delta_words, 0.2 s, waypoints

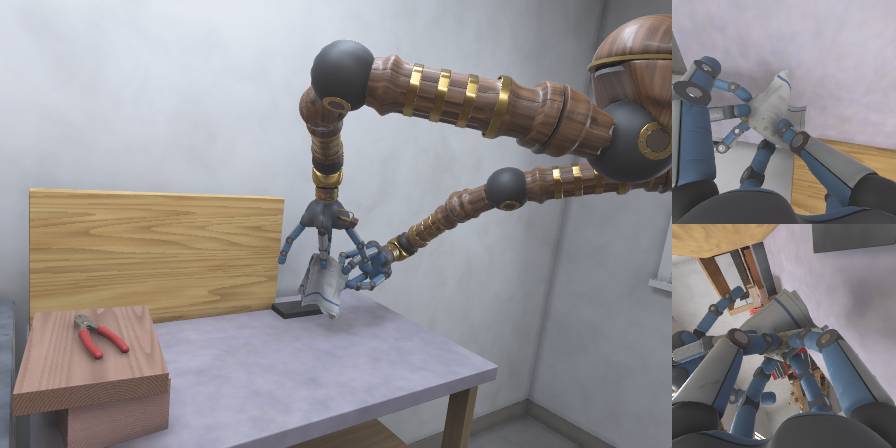R 64 353 1237, -69 26 -67, 70 46 -54, 26, tips 0 -21 179, 23 0 179, 0 25 179, -26 0 179. L 2 304 1180, 7 99 15, -10 15 -98, 0, tips 0 0 179, 116 0 177, -1 -19 181, -115 0 177. Camera 1385, 2 16 99, 99 -11 0

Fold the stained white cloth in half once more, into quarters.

R down 1 close 9t500505500i494500500m500495500r505500500 L left 1 ccw 1 open 1t500469478i500500500m501547462r499500500
